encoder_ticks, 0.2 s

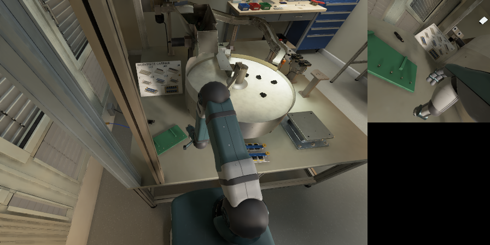R joints -7 61 119 -51 -5, 571 74 62, 26 -3 -97, 95 19 25, 69, tips 15 5 125, 24 89 125, 6 89 125. Torso joints 724. Base. Camera 15 167 919, 62 -5 -79, -8 -100 0
1969,2738,3399,1470,1986,69,15,5,125,24,89,125,6,89,125,724,0,0,2048

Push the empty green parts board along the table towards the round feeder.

1934,2757,3344,1483,2030,70,15,4,125,23,90,125,6,90,125,724,0,0,2048
